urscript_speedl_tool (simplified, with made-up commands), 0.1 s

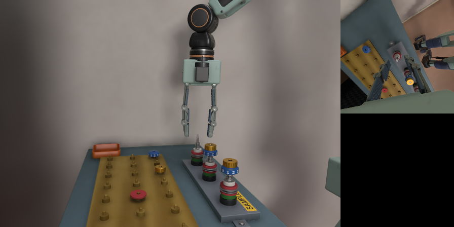R 79 155 678, -1 100 1, 100 1 -6, 50. Base. Camera 1125, 0 17 99, 100 -1 0

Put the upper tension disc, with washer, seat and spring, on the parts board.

speedl(in_tool([-0.004, 0.004, 0.139, 0.00, 0.00, 0.00]), a=5)
rq_move(163)
set_base([0.000, 0.000, 0.00])
